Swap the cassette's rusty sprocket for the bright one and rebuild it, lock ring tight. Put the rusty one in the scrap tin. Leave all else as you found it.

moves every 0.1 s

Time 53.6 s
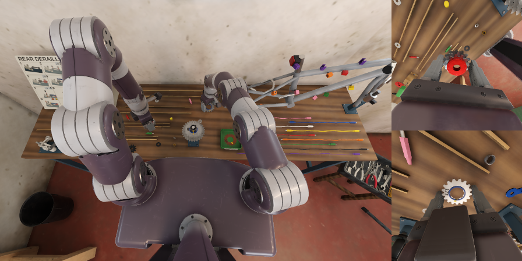C566 R517721387500600500580500560070e528618336 L442682339500600500549500413061e444557319

R500495499
R500488499
R500479499
R500473496
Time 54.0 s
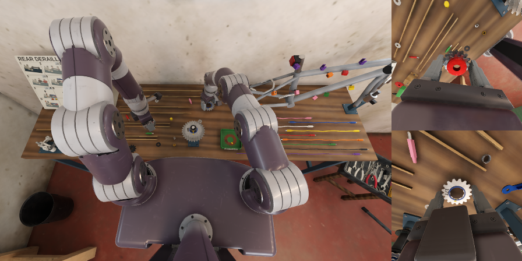C566 R517715387500600501580500560070e528613336 L442682339500600500549500413061e444557318

R497469489500502500500
R493467482500503500500
R490467474499504500500
R487469468499505500500
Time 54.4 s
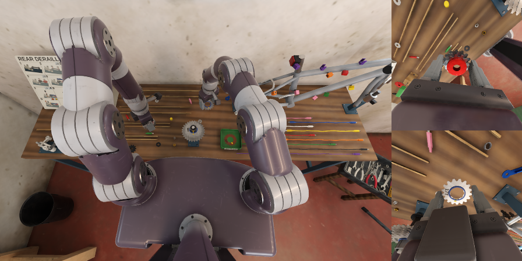C566 R513702379500600501583500556070e526595334 L442682339500600500549500413061e444557319

R486470465499506500500
R486470465499506500500
R486470465499506500500
R486471464499506500500
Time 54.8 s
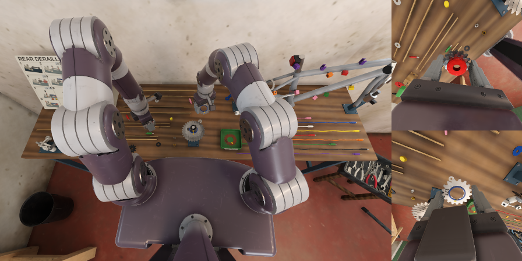C566 R507690365500600501587499549070e521578327 L442682339500600500549500413061e444557319

R485473463499506500500
R484476462499506500500
R484483460499507500500
R483489458499507500500
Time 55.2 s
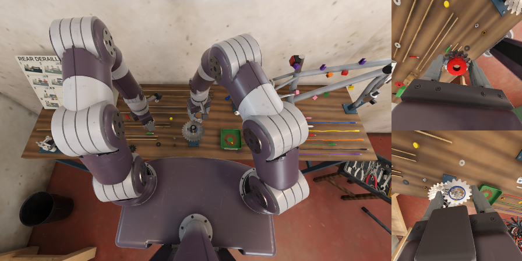C566 R501682351500600501591499541070e517566317 L442682339500600500549500413061e444557319

R484495459499507500500
R486499464499506500500
R491503475
R495506487499502500500
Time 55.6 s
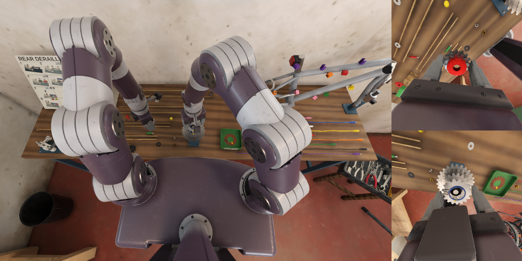C566 R494682337500600501594499534070e512562310 L442682339500600500549500413061e444557319

R499505495
hold
hold
hold
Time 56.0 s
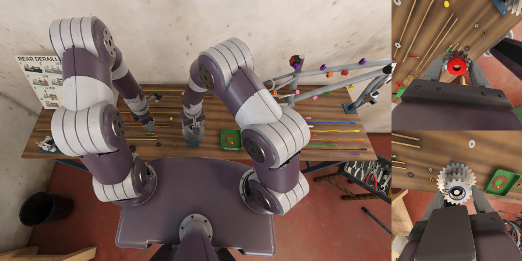C566 R494683336501600500594499533070e511563310 L442682339500600500549500413061e444557319

hold
hold
R501500499
R500502498500500501500
R500503498
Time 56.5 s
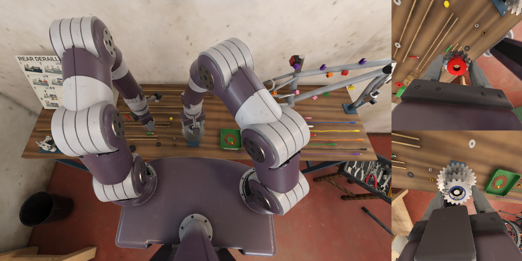C566 R494683336500600500594500533070e511563310 L442682339500600500549500413061e444557319

R501504499
R501504499
R501504499
R501504499
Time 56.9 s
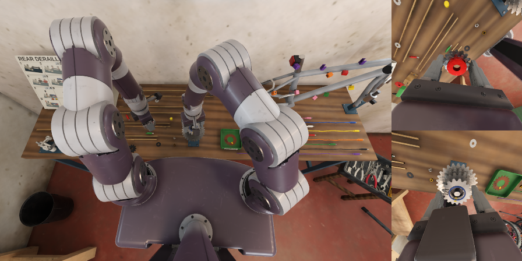C566 R494685336500600500594500533070e510565311 L442682339500600500549500413061e444557319

R501504499
R500504499
R500504499
R501504499
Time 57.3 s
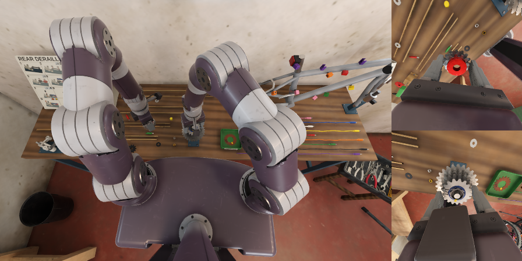C566 R494687336500600500594500533070e510567312 L442682339500600500549500413061e444557319

R501504499
R501504499
R501504499
hold
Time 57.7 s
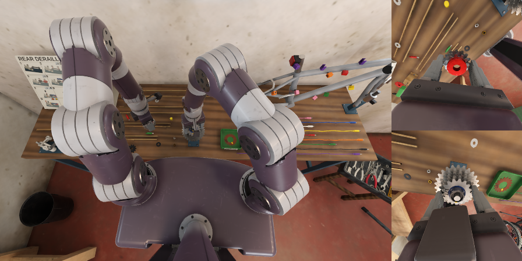C566 R494690336500600500594500533070e509568313 L442682339500600500549500413061e444557319

hold
hold
R500499499500500500509
hold
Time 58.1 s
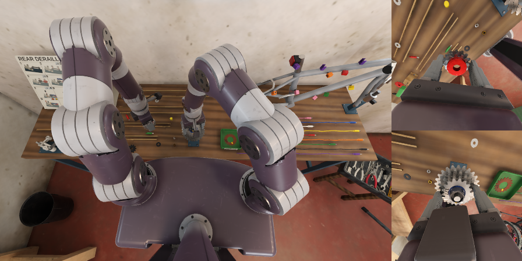C566 R494690336500600500594500533079e509568313 L442682339500600500549500413061e444557319

hold
R501498499
R501491499
R503482498 L502498499
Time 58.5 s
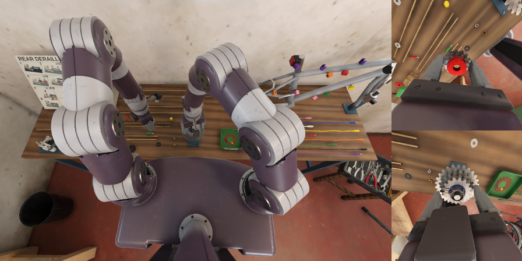C566 R494687336500600500594500533079e510567312 L442682339500600500549500413061e444557319

R512477497 L505498498
R523477496500500500505 L509499498
R538483495 L517499498
R550490493500500500508 L525498498
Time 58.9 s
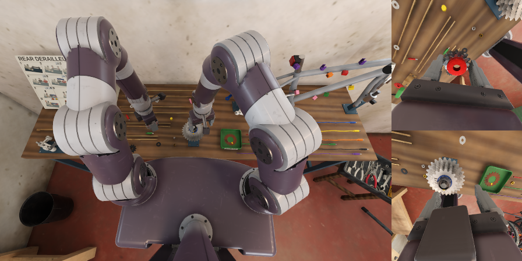C566 R506679335499600500594501533087e517559310 L447682339500600500549500413061e447557319

R555494492 L532498497
R556494491500500499503 L536499496
R556494491 L537499496
R556494491500500499503 L537499496
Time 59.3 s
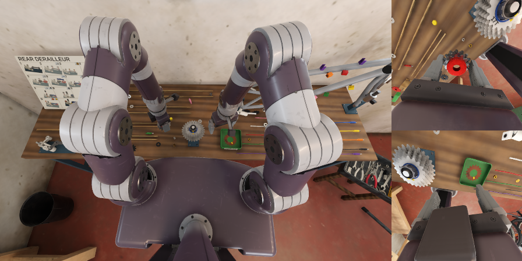C566 R526677331499600500594501533090e532554309 L459682338500600500549500413061e457557319

R555494492 L537498496
R553495492 L537498496
R542496493 L537499497
R528497495 L537499497
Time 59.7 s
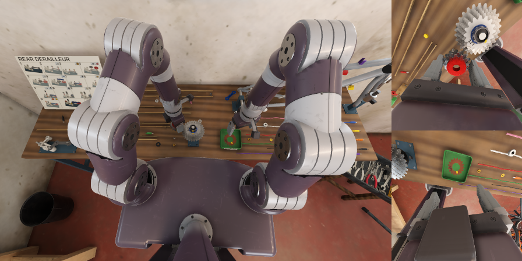C566 R548675328499600500594501533093e546551308 L476682337500600500549500413061e468557317

R514498497 L537499496
L536499496
L532500497
L526502497
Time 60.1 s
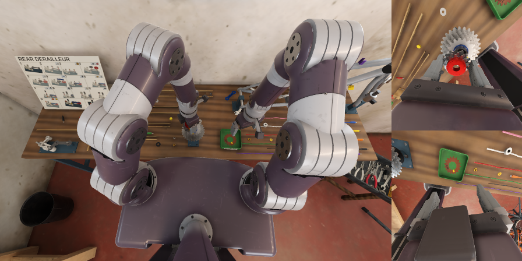C566 R550675328500600500594500533093e548551307 L491682336500600500549500413061e478558315

L516505498
R500499499 L507506499
L501504499
hold
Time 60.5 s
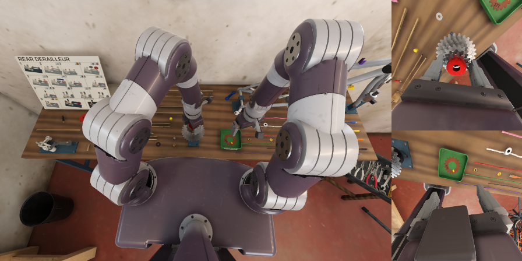C566 R550675328500600500594500533093e548551307 L494684335500600500549500413061e481561315

hold
hold
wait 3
R499499500 L498499499
hold
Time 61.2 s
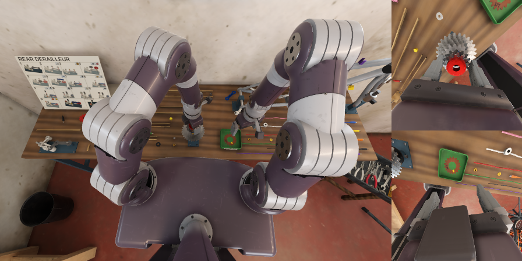C566 R550675328500600500594500533093e548551307 L493684335500600500549500413061e481561315

hold
hold
L500500500
L500501500
L499502500
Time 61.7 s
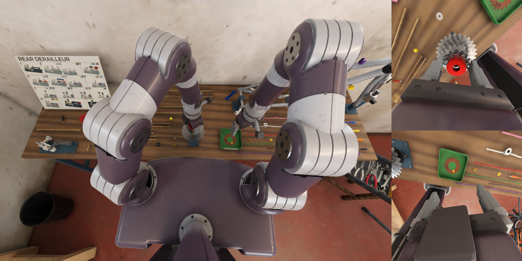C566 R550675328500600500594500533093e548551307 L493685336500600500549500413061e481561315

L499504500
L499504499
L499504499
L500504499
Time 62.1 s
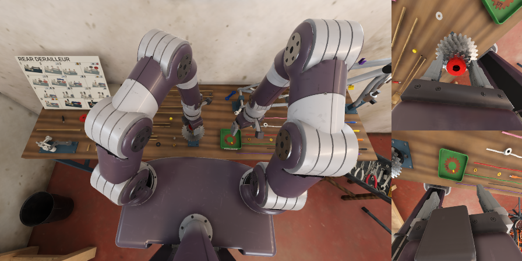C566 R550675328500600500594500533093e548551307 L493687336500600500549500413061e481563316

L500504499
L500504499
L499504499
L499503499
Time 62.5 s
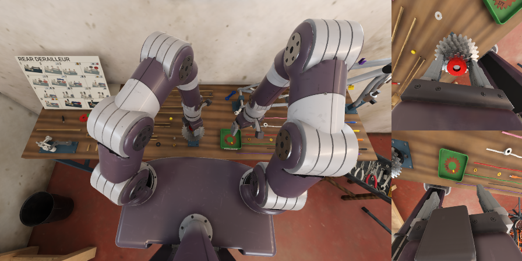C566 R550675328500600500594500533093e548551307 L493689336500600500549500413061e482565317

L499503500
hold
hold
R499500499
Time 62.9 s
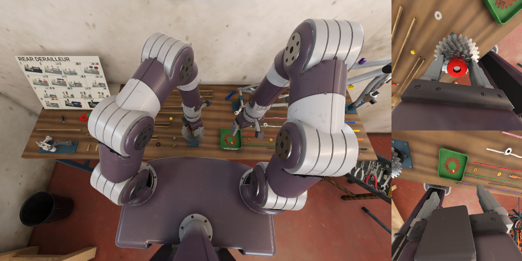C566 R550675328500600500594500533093e548551308 L493690336500600500548500413061e482566318

hold
R499499499
L500500499500500501510
L500500499500500501509
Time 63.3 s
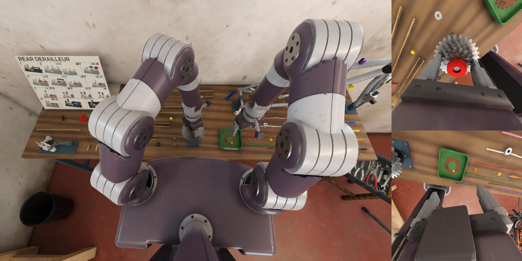C566 R550675328500600500594500533093e548551308 L493690336500600500549500413070e482566318

L499499499
L499499499
L499497499
L499492499
L500489499500500500483
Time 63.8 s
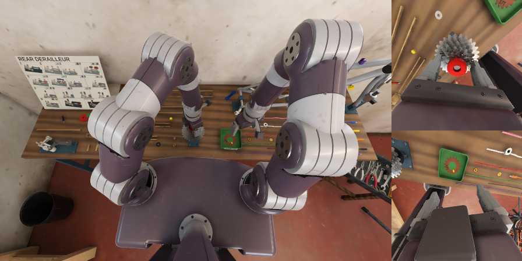C566 R550675328500600500594500533093e548551307 L493690336499600500549500413070e482564317

L500488499
L500491499
L500495499
hold
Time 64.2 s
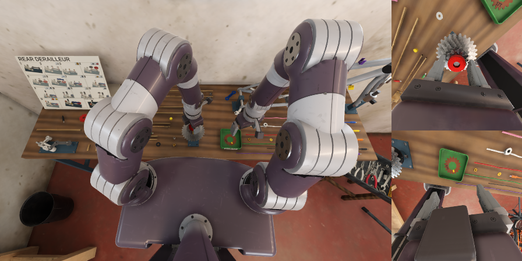C566 R550675328500600500594500533093e548551308 L494685336499600500549500413053e481562316

hold
L499499499501500499474
L499499499501504499500
L499500499500524500500
